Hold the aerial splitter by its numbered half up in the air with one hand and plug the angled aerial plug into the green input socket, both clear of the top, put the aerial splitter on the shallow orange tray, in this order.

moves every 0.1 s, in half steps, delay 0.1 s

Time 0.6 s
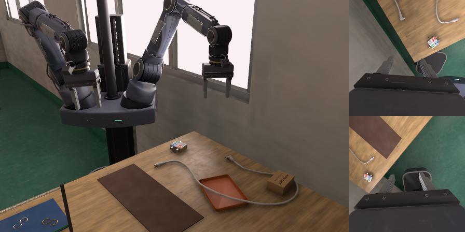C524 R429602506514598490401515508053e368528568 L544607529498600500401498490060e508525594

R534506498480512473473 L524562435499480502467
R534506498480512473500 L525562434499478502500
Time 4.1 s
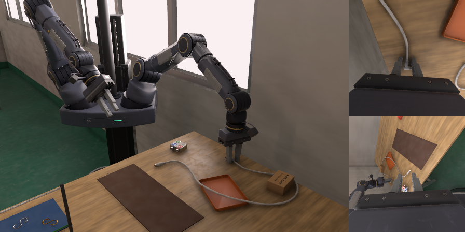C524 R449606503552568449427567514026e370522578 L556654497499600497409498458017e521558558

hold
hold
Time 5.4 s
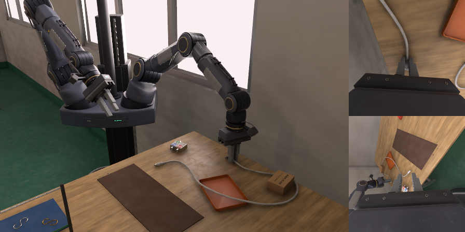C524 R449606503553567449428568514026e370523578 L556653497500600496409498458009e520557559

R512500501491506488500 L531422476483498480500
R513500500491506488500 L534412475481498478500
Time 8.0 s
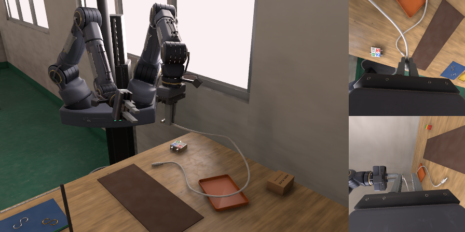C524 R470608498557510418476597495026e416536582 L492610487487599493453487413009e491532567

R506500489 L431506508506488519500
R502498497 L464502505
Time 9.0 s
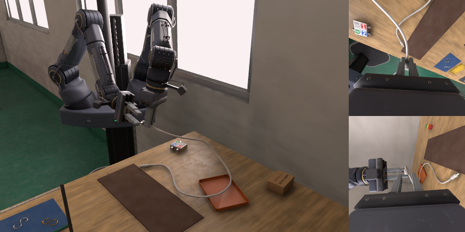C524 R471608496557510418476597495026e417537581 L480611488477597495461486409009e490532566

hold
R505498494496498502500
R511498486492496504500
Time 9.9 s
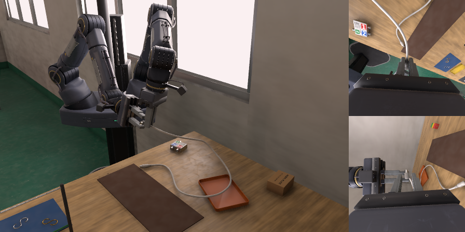C524 R476609489559507419474596489026e420541578 L480611488477597495461486409009e490532566

hold
R499498502500500500474
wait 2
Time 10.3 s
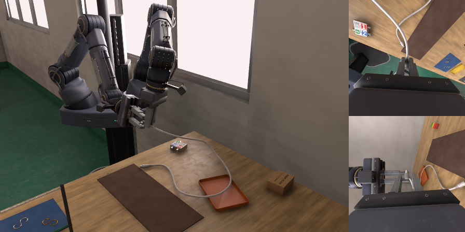C524 R476609489559507419474596489026e419541577 L480611488477597495461486409009e490532566

hold
hold
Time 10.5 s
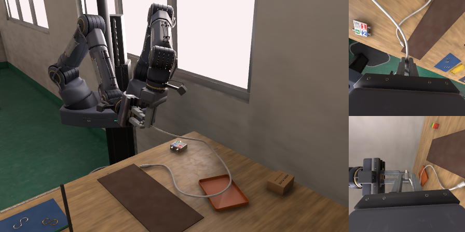C524 R476609489559507419474596489016e419541577 L480611488477597495461486409009e490532566

hold
L497498500499500502500
hold
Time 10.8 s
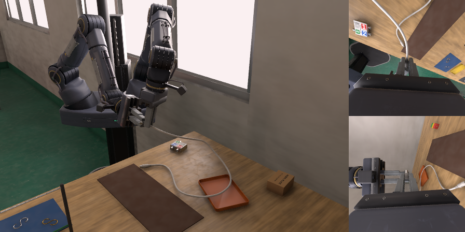C524 R476609489559507419474596489011e420541577 L480611488477597495461486409009e490532566

hold
hold
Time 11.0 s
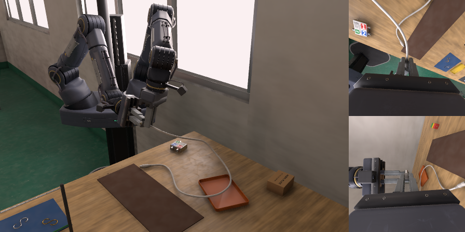C524 R476609489559507419473596489011e420541577 L480611488476597495461486409009e491532566

hold
L499498502500500500513
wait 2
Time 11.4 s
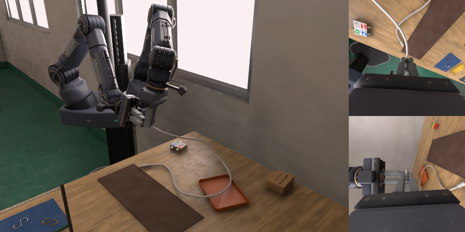C524 R476609489559507419473596489011e420541577 L480611488476597496460486409009e491532566

hold
hold
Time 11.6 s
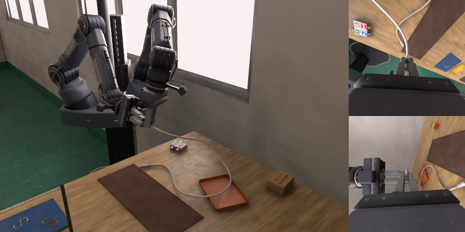C524 R476609489559507419474596489011e420541577 L480611488476597496460486409016e491532566

hold
L498494503
L502480504
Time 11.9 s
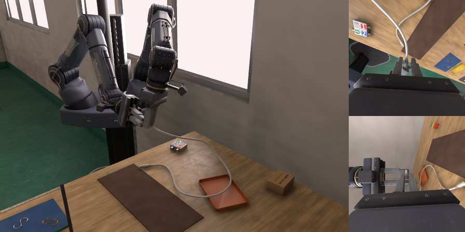C524 R476609489559507419474596489011e419541577 L480611487476597495461486409022e491532566

L506462505498500499500
L515444506498502499500
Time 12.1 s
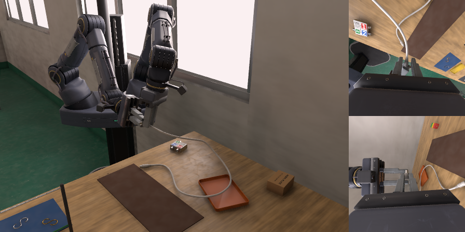C524 R476609489559507419474596489011e419541577 L480610488476597495461486409022e491532566

L519442512497508498500
L521466518491520496500
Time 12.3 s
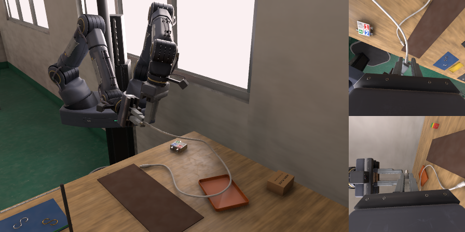C524 R476609489559507419474596489011e419541577 L482605488476597495460485409022e491531568

L518498526485532494500
L517518528485534494500
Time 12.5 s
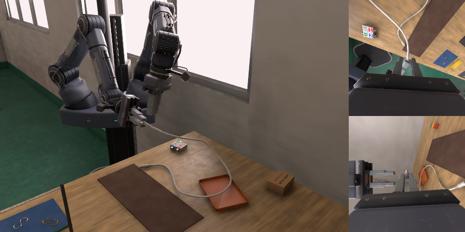C524 R476609489559507419474596489011e419541577 L484600490477597493454483413022e492529571

L517522528484534491500
L516524525484534491500
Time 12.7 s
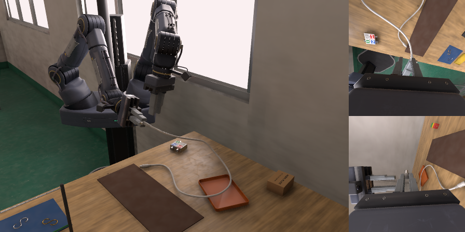C524 R476609489559507419474596489011e419541577 L486602492479597490443480420022e494527575

L514524525483536492540
L515526526485536494540
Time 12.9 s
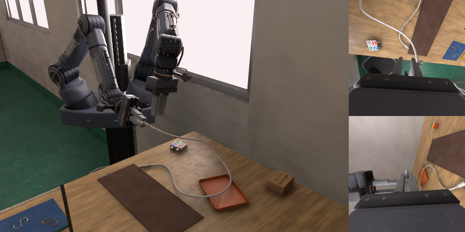C524 R476609489559507419474596489011e419541577 L488606495481597487431477432022e496526579

L515524526485534494540
L515524526484534491540
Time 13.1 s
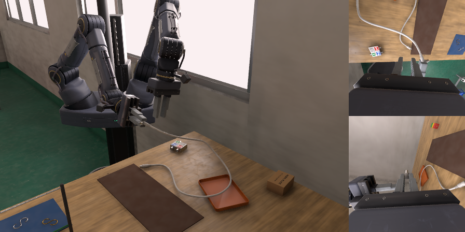C524 R476609489559507419474596489011e419541577 L490608497481597484424475440022e497525581

L514524528484534491540
L514524528483534492540
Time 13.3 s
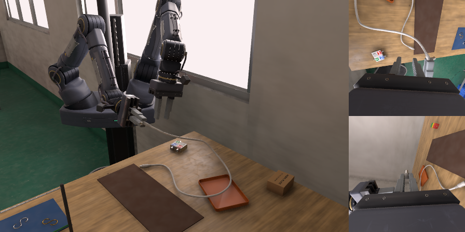C524 R476609489559507419474596489011e419541577 L492611501482596480415475454045e499524585

L515524526485534494500
L515524526485536494500
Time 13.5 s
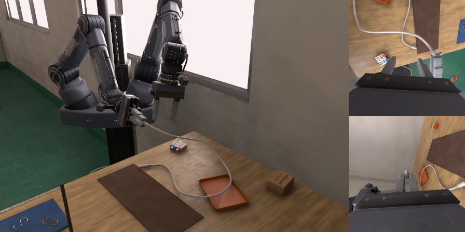C524 R476609489559507419474596489011e419541577 L493614503482596477409475467062e500524588

L514524525486534492500
L515524526484534491500
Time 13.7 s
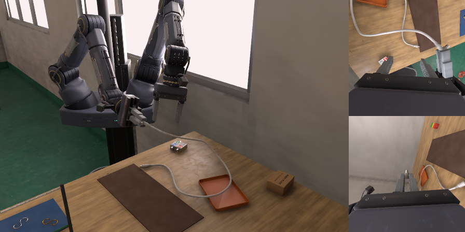C524 R476609489559507419474596489011e419541577 L495617506481595474405475480078e502524590

L512522527483534492500
L514524528483534492500
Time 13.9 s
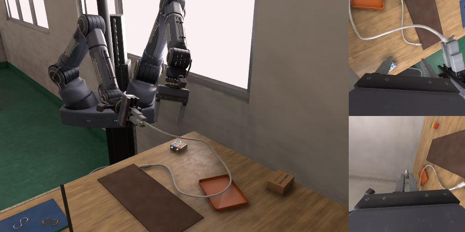C524 R476609489559507419474596489011e419541577 L496619508481594472403477490078e502523591

L514524528483536492500
L512524527485536494500
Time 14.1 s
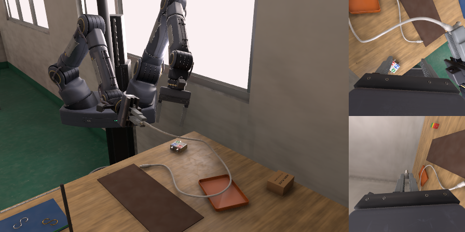C524 R476609489559507419474596489011e419541577 L498622511479593468402480507078e504523595

L512524527485536494500
L512524527484534491500
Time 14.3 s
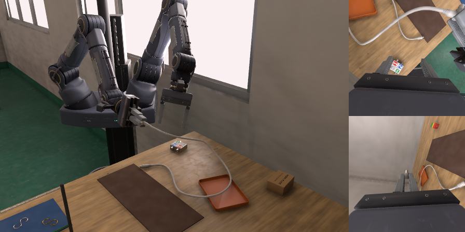C524 R476609489559507419474596489011e419541577 L500625514477591466404483521078e505524596

L512522527484534491500
L514524528483536492500
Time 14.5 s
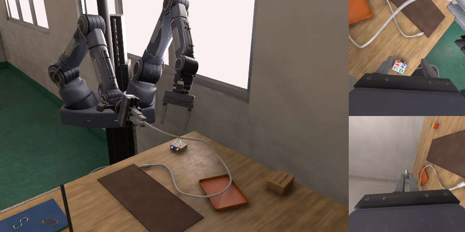C524 R476609489559507419474596489011e419541577 L501628516476590464406488533078e507524597

L514526528483536492500
L512536527485534494500
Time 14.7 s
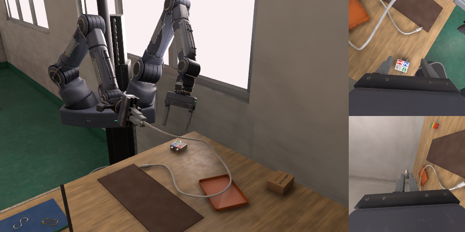C524 R476609489559507419474596489011e419541577 L502630518474589462410491542078e507524597

L510546523488530493500
L506548515491518496500
